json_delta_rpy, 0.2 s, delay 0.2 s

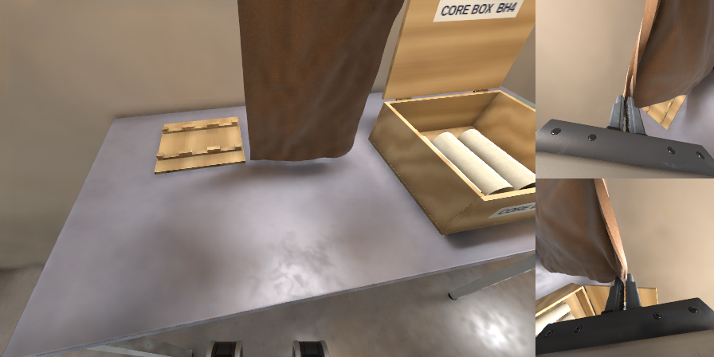R 539 -201 409, 80 18 -57, 56 12 82, 5. L 497 12 409, 80 16 -58, -57 -12 -81, 6. Base. Head 0 49. Camera 118 0 397, 66 0 -75, 0 -100 0

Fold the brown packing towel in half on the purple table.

{"right": {"position": {"x": -0.2, "y": 0.5, "z": 23.0}, "rotation": {"roll": 0.5, "pitch": -2.1, "yaw": -0.8}, "grip": 0.03}, "left": {"position": {"x": 0.0, "y": 0.5, "z": 23.2}, "rotation": {"roll": 0.8, "pitch": -2.4, "yaw": -0.4}, "grip": 0.06}}
